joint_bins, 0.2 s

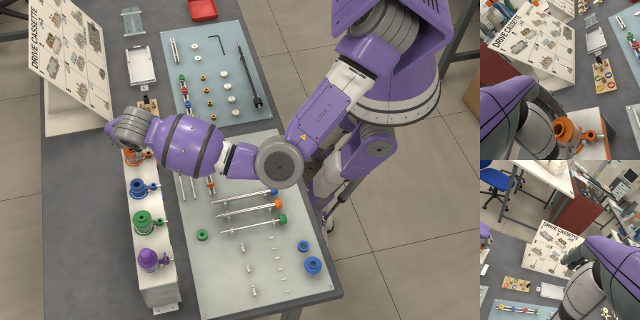R joints 120 24 -78 123 -100 102 -84, 355 3 479, 0 0 -100, 100 0 0, 96, tips 15 -12 123, 21 106 124, 4 106 125, -13 107 122. L joints 43 38 -23 78 65 -70 -38, 524 262 157, 0 1 -100, -70 72 1, 33, tips 16 -22 124, 23 -71 125, 5 -70 125, -10 -43 56. Torso joints 532. Base. Camera 191 944 1141, 6 -57 -82, -99 -11 0

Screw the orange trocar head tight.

128 128 128 128 128 128 128 255 128 128 128 128 128 128 128 128 128 128 128 128 163 116 112 70 157 88 31 48 128 128 128 128 128 128 128 128 128 128 128 128 128 128 128 128
